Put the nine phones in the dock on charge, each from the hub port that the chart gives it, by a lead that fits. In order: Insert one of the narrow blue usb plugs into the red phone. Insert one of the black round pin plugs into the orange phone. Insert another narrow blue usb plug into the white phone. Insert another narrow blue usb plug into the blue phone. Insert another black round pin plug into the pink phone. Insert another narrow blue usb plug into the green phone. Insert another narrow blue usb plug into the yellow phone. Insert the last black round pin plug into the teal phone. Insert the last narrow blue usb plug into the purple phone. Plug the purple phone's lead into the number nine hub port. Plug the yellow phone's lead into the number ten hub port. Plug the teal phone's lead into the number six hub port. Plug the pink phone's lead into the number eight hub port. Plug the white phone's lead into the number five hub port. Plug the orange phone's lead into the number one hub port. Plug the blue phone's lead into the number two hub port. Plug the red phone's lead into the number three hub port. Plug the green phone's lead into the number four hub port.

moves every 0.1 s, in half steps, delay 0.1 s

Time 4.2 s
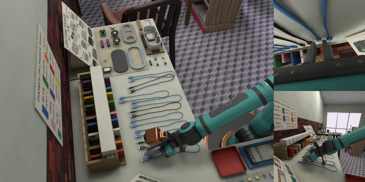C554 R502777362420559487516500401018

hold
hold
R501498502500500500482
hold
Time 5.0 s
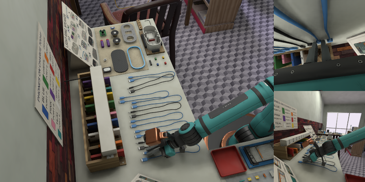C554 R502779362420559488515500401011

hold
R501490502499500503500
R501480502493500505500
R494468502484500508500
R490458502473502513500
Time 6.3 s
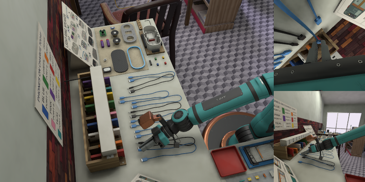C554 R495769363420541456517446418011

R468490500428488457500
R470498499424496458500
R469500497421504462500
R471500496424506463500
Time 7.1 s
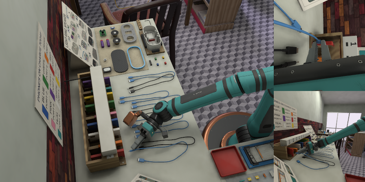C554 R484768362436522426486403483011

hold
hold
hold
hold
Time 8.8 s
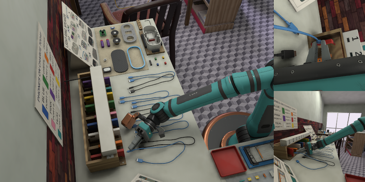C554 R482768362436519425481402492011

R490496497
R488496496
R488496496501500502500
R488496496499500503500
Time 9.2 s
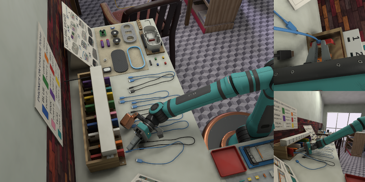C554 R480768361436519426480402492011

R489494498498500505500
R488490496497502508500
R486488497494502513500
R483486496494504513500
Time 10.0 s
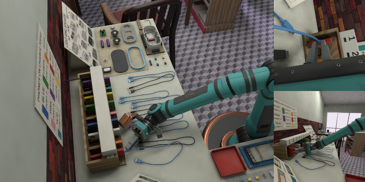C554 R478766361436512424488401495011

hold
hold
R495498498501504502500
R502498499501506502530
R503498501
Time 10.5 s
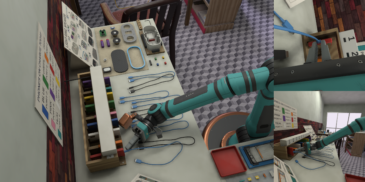C554 R478766361435511424489401495011

R503496501501504502500
hold
hold
R504494505501502502500
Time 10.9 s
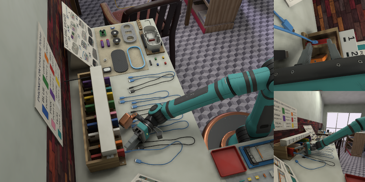C554 R478766361434511426490401495041

R506492510503504503500
R512488521512512510500
R518484530524520519500
R527482532546530531500
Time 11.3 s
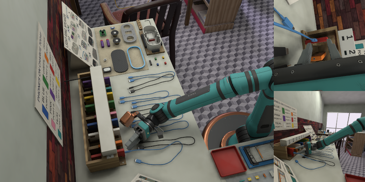C554 R479766363431511429492401492041

R535482529564536538500
R540486525576536535500
R538490522579532527500
R535492519578528519500
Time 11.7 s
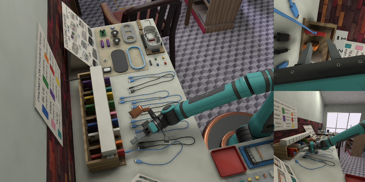C554 R484763368416517448507409458041

R531496514568520510500
R526500512559512503500
R521502511551508500500
R519502510547508499500
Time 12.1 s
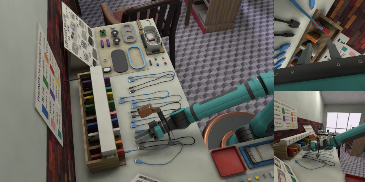C554 R489763371410528467506433426041

R520502512548506497500
R527510513559500486500
R532518516571492477474
R530518516565488473500
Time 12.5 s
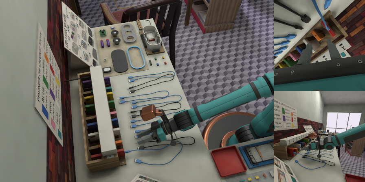C554 R492764373411539479503457410041

R524514512549488477500
R518512508533488479500
R515510505527486481500
R515510505525486482500
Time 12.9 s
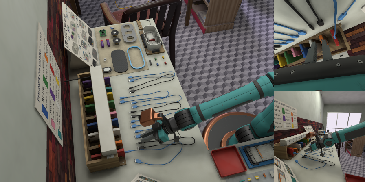C554 R496767375418556487505484401015

R515508505523486482500
R516510507521486483500
R513508506520486484500
R508504505
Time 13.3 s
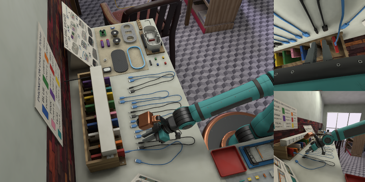C554 R498769376425565488513497401015

R505500502506494493500
hold
hold
hold
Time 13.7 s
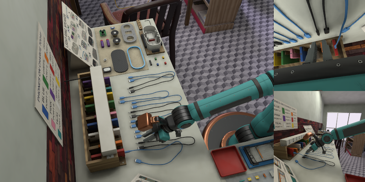C554 R498770376428569488516500401015

R496504500
R489512500501502502500
R480526499
R478534498501504502500
R480538497
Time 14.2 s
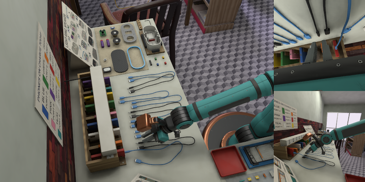C554 R497772376428568489516501401015

R484534498
R491524499
R496516501
hold
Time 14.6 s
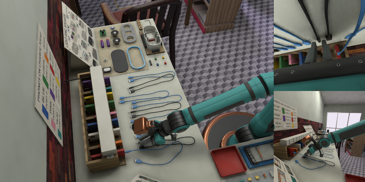C554 R493778376427568490514501401015

hold
R502498499
R502498499500500500485
hold
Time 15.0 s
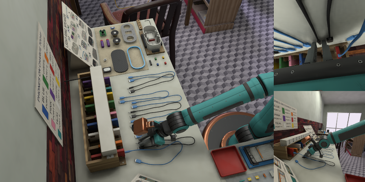C554 R493779376427568490514501401015

hold
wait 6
R501498502
hold
hold
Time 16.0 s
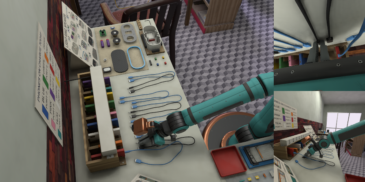C554 R493779376427568490514501401007

hold
R500490500
R493482498498498501500
R475468497498494501500
R457460495498490501500
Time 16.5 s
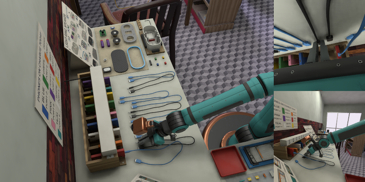C554 R493778376427568490515500401007

R441462493500488500500
R438466489500488500500
R450480491
R466490496
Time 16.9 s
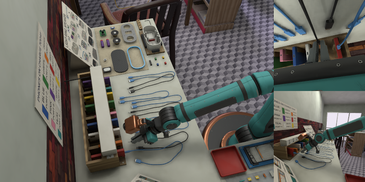C554 R484773375428568485520500402007

R484494498
hold
hold
hold
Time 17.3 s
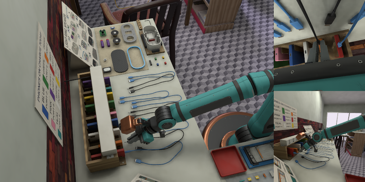C554 R480772374429568484522500402007

hold
R497498499
R493498498
R488498496
R485496495
R483496496
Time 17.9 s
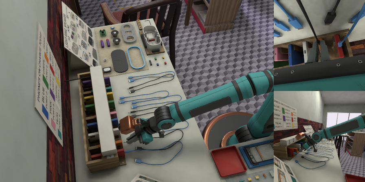C554 R479772373429568484522500402007

R483498496
R481498496
R481498495
R483496496
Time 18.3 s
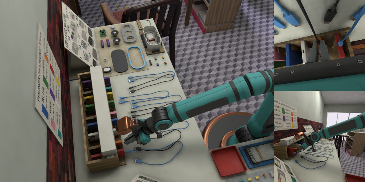C554 R476772373429568484522500402007

R486496497
R489498498
hold
hold
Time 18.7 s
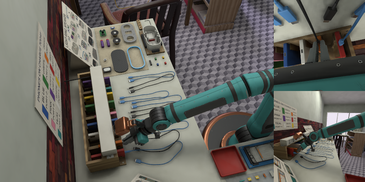C554 R474772372429569484522500402007

hold
R497496499
R500496500500500500511
R502496499
hold
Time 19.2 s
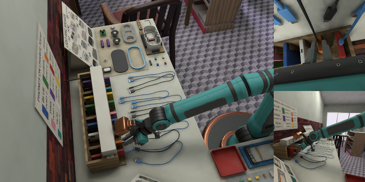C554 R474771372430569484522500402018

hold
R505496502
R508490503
R514482508499500503500
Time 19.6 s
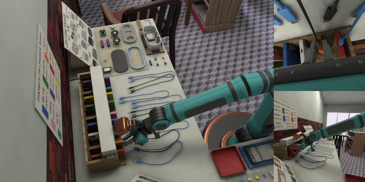C554 R474771372429569484522500402018

R529468521
R547460540500500504500
R563466559498502507500
R575482572498502511500
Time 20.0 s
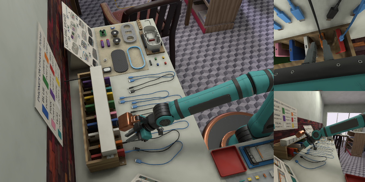C554 R479767376428568484522500402018

R578504575497502514500
R574518570498502516500
R560522556499502513500
R544518541500502511500
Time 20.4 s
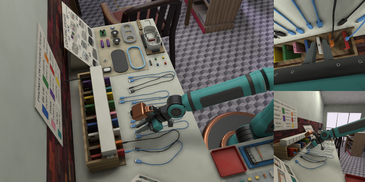C554 R491767388423561483521500402018

R524512523
R513504512
hold
R503498501
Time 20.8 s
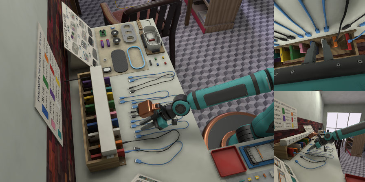C554 R495769392421559483521500402018

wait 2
R497504499
R493512498
R486526497
R481534496498502501500
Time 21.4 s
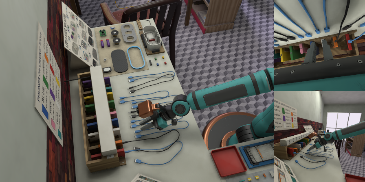C554 R494770392421559484521500402018

R481538496
R486534497500502500500
R491526499
R497516499
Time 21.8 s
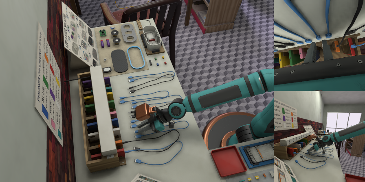C554 R491776391421559484520500402018

hold
hold
hold
hold
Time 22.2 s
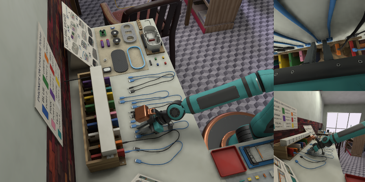C554 R491779391421559484520500402018

R503498501500500500482
hold
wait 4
R500492500498500501500
R500486500494500500500
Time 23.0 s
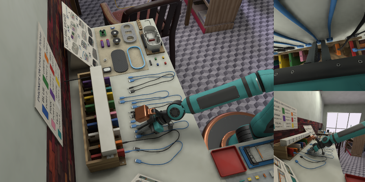C554 R491779391421559484520500402011

R496476500484500498500
R493468498470498494500
R486464497449498490500
R479460495432496485500
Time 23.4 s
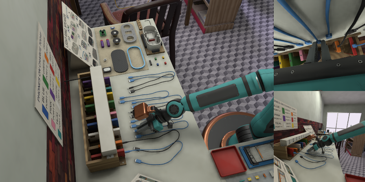C554 R490776391422559480519492402011

R473460496421496485500
R473460496416496483500
R473466496416500481500
R474472495414502477500
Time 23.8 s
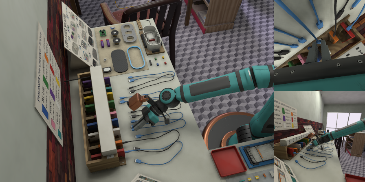C554 R487771391427554459519458411011

R476482494416504472500
R478492493419506467500
R478498493422508464500
R478502493424508463500
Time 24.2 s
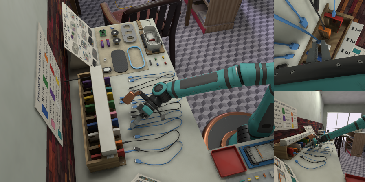C554 R482767390433537435506416446011

R478502493433508466500
R481502495445506474500
R484498493463504482500
R490498495479502491500
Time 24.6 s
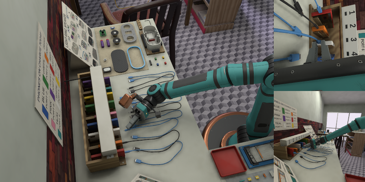C554 R478768389436522426485403483011

R492498497
hold
hold
hold
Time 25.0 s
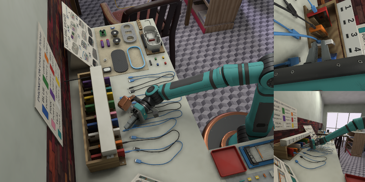C554 R476768388436518425481402492011

hold
hold
hold
R501496497
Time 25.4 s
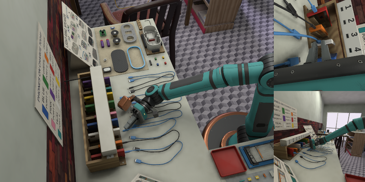C554 R476768388436518425481402492011

R497496499499500498500
R492496497
R490496497
R488496496
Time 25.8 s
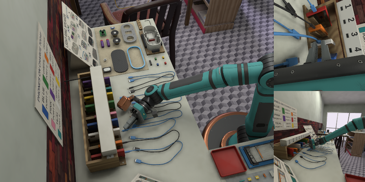C554 R475768388436518425480402492011

R490496495501500502500
R490496495
R490494495500500504500
R486490497497502510500
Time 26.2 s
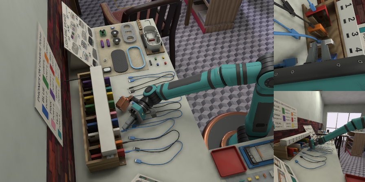C554 R473768388437519425480402492011

R486488497494502513500
R486486497494502513500
R485488495495502510500
R487492494497504508500
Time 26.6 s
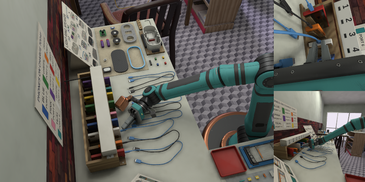C554 R473767388437513424486401494011

hold
hold
hold
hold
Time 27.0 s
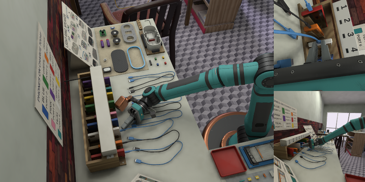C554 R472766387436511424488401496011

R497496497500502500500
R502496499500500500530
R504496499
hold
R506496500500500500500
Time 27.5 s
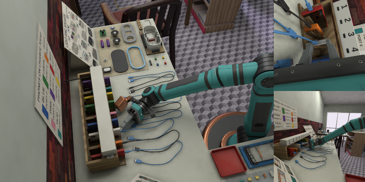C554 R472767387437511424488401496041

hold
R504496505
R504494511503502501500
R509490522510502505500
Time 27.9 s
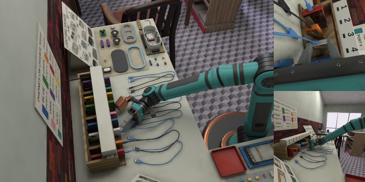C554 R472766388437511424488401496041

R516488530523500510500
R524486536545496517500
R529486536564492522500
R533486536581488527500
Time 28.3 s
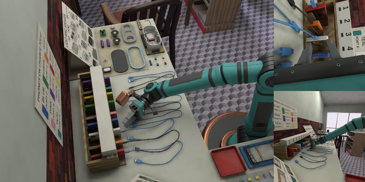C554 R475765393436519426494402480041

R537486535591488529500
R538492532595490530500
R538498532595492530500
R538508532594496528500
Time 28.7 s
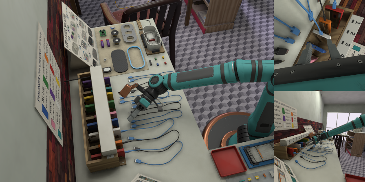C554 R480764398436540435510420441041

R538518532594500528477
R538522532592502529500
R537522529587504526500
R528518523568504521500
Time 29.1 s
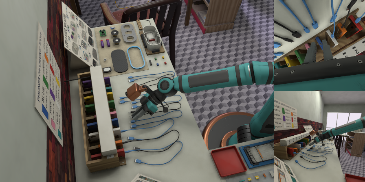C554 R486767404427558465522471407018

R521512516549504516500
R512506508527502509500
hold
R504500500504500500500
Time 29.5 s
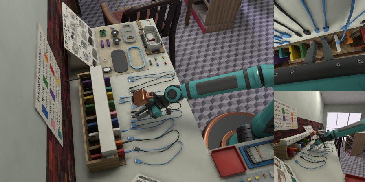C554 R489769407421559482522499402018

hold
hold
hold
R497504499
R493512498500502500500
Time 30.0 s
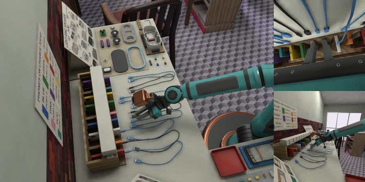C554 R489769407421559483522500402018

R486524497500504500500
R481534495
R481538496500504500500
R486536497
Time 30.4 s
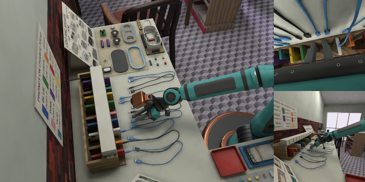C554 R487773406421559484520500402018

R493526498
R497516499
hold
hold
